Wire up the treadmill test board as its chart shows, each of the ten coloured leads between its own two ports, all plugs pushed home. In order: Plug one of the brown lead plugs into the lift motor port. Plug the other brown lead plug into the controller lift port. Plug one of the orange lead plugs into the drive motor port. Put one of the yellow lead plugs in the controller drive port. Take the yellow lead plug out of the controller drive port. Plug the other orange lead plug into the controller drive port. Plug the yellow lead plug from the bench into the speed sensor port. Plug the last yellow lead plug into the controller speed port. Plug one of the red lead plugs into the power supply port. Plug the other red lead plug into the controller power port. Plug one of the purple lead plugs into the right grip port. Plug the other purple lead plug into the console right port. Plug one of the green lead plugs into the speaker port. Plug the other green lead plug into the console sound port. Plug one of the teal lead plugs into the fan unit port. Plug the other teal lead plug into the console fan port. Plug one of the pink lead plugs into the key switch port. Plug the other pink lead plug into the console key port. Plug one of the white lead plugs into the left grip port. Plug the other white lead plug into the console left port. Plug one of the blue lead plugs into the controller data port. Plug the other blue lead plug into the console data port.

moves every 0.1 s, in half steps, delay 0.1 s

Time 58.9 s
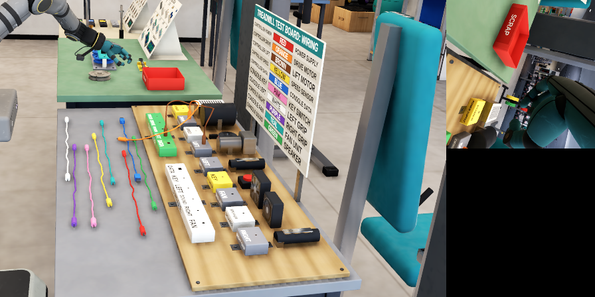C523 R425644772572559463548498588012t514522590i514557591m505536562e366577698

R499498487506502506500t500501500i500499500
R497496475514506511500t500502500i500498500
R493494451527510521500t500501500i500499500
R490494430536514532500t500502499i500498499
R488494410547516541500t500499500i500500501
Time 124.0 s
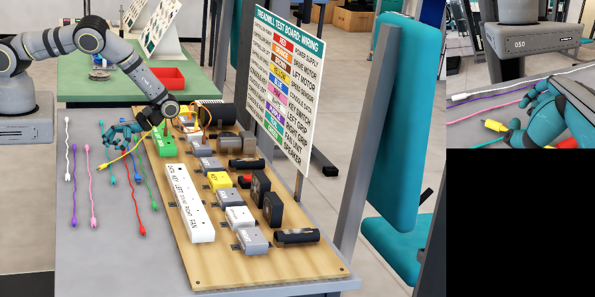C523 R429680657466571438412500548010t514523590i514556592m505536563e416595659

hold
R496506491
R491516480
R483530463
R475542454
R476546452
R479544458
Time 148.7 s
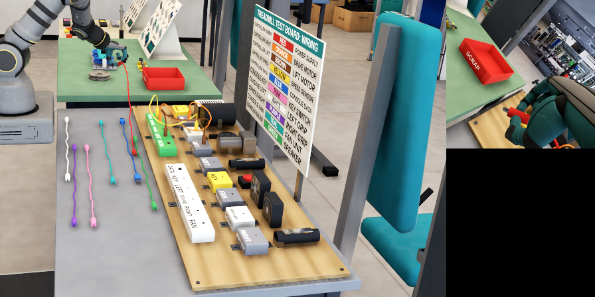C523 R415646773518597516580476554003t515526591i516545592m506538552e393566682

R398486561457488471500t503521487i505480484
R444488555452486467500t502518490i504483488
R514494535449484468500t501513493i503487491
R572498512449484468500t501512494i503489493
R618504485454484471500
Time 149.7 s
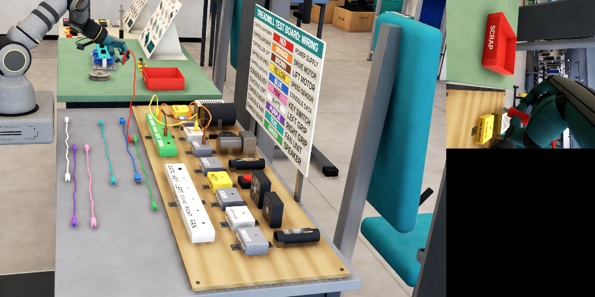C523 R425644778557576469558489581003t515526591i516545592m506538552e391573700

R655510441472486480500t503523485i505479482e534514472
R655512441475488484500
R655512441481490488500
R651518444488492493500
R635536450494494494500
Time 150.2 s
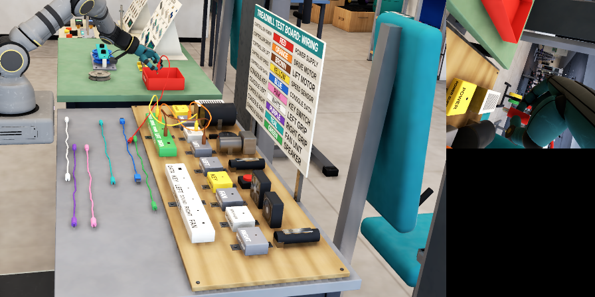C523 R458646766570560461549499587002t515527591i516545593m506537553e399577694

R614560461
R583590477
R557612488e542586519
R532616501e533586523
R512606510e525582525
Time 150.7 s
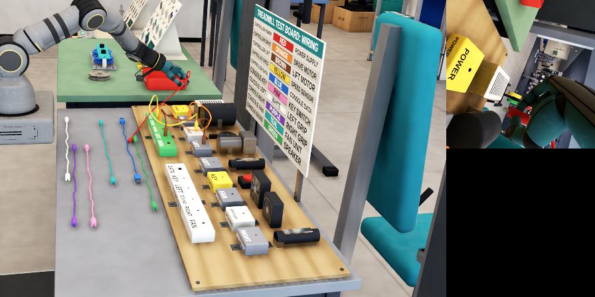C523 R481659759572557461547501588002t515527591i516546593m506537553e407588694

R499580521
R489554529
R485528535t503521487i505480484
R484510537t502517490i504483487m500501499
R488502530t501513493i503487491
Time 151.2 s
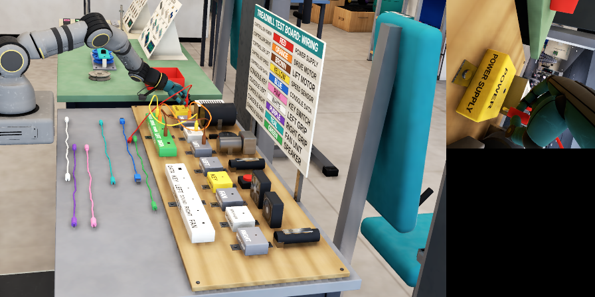C523 R482675763572557461547500588002t515527591i516546593m506537553e410601699

R492496521t501512494i503488492
hold
hold
hold
hold
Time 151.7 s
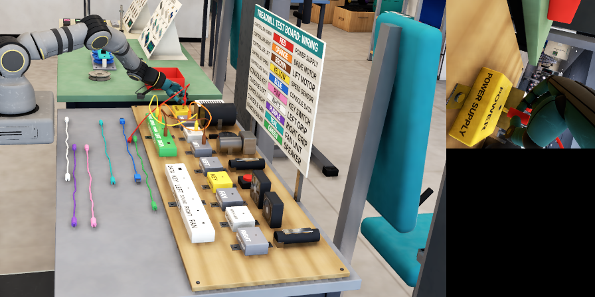C523 R480676768572557462547500588003t515526591i516545593m506538552e409603702

hold
hold
R499498497
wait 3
R498502496
R497506498499500502500
R497510498
R498510499
hold
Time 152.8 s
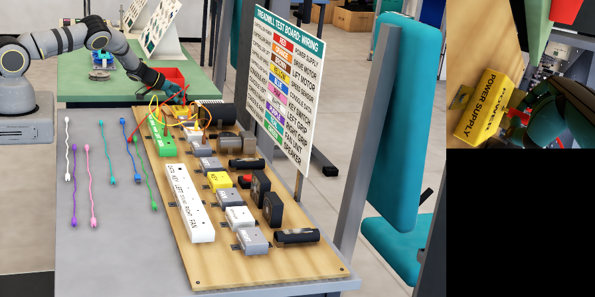C523 R479677768572558461547501588003t515526591i516545593m506538552e409603702

R499504497
Rt502514493i503486491m500499501
Rt502516492i504484489
R499502497t502518490i504482487
Rt503520488i505480484
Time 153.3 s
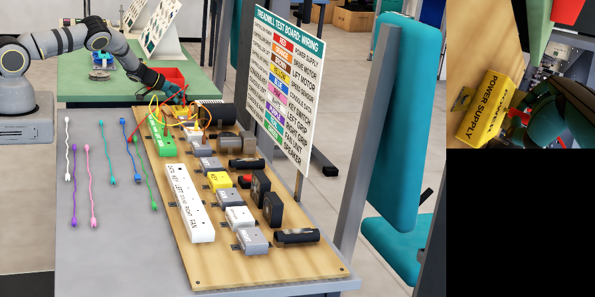C523 R479677768572558461547501588002t515527591i515546593m506538553e409603702

R499506497t503523486i505478482
R498512496
R498518496
R496524495i506478481
R498524496
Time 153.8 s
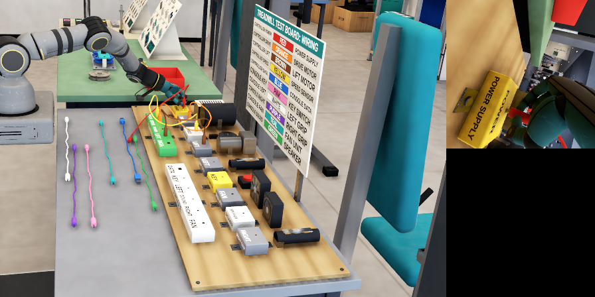C523 R479678768572558461547500588002t514527591i515546593m506537553e409604703

hold
R498514496
R499502497
R499498497
hold
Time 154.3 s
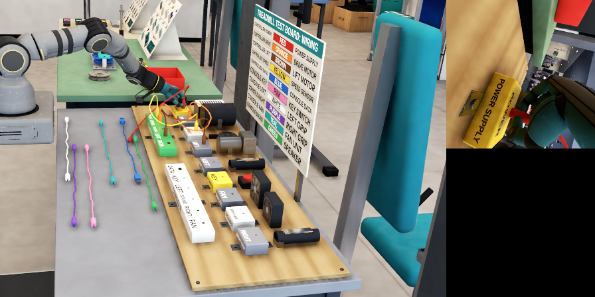C523 R479679768572558461547500588002t513528590i515546593m506537553e408605703

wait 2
R499498497t502512494i503487492
R499496497t499500500i500499500
Rt500499500i500501500
R499496497t500498500i500502500
R493492500t500498499i500502499
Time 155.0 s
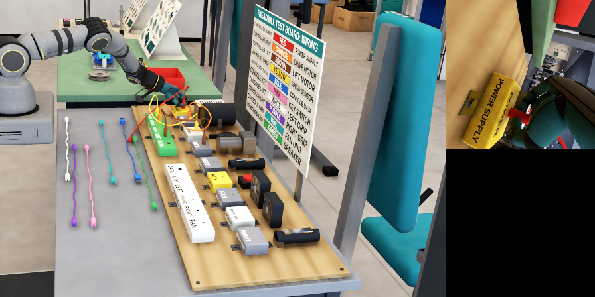C523 R479679768572558461547501588004t513526591i515548594m506537553e408604703

R488482504t500497499i500502499
R479456508t500493499i499510498m500499504
R472428511t500496500i499509499m500499506
R462396504t501499500i499506499m500499506e485424479
R449376494i500501500m500500505e480408468
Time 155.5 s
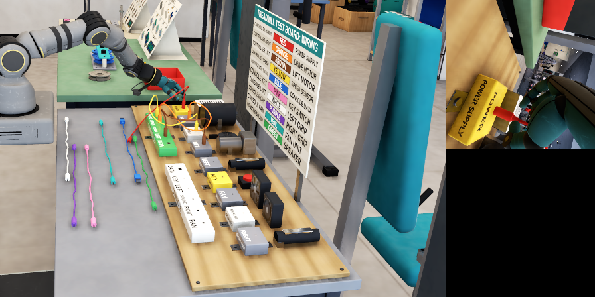C523 R475671770572558462547501588014t513520590i514557592m506536557e407600702

R431372482t501502500m500500504e469396459
R414380475i500499500e460396458
R418406477
R435430480
R461460487
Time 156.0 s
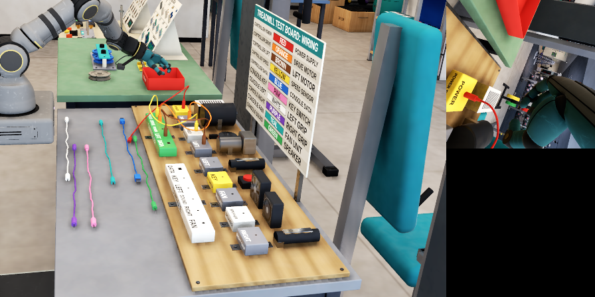C523 R460648766572558462546500589012t514522590i514557592m506536562e401580695

hold
hold
R499498497500502500500
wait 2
R501500498
R500500496501496503500i500499499
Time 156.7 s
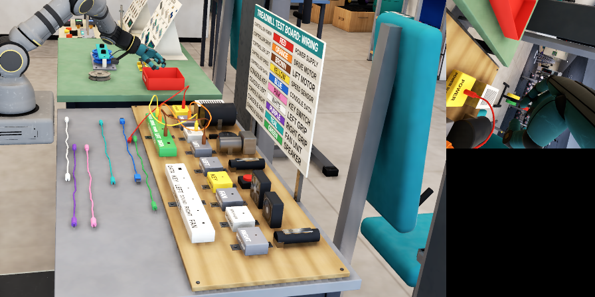C523 R457644765572558461547501588012t514522590i514557592m506536562e398575693

R497498486506490506500t500503499i501496498m500500499
R494496472512478515500t500501500i500499500m500501500
R487494454517466525500t500503499i500497499m500500499
R483494437521452534500t500500501i500501501m500500501
R478496427523442543500
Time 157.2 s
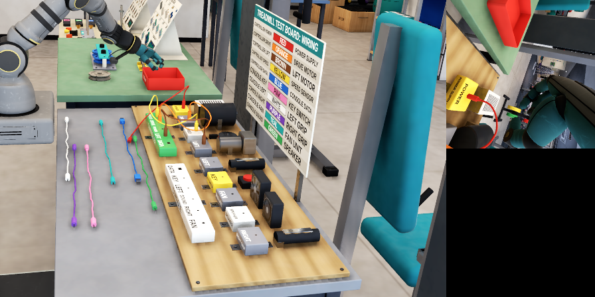C523 R455644761571566475535498594008t514524590i515554591m506537561e397571686

R476498419520436548500
R475498416513432551500t500499500
R473498415507430549500
R473498415501428548500
R473502415495426546500
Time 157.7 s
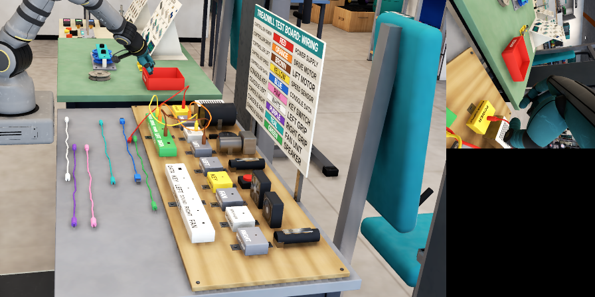C523 R450644747548587511491493599010t514523590i515555591m506536562e389561667

R473508415485424543500
R475516416478424538500
R475522416472424534500
R476530421466424531500
R479538432462424526500
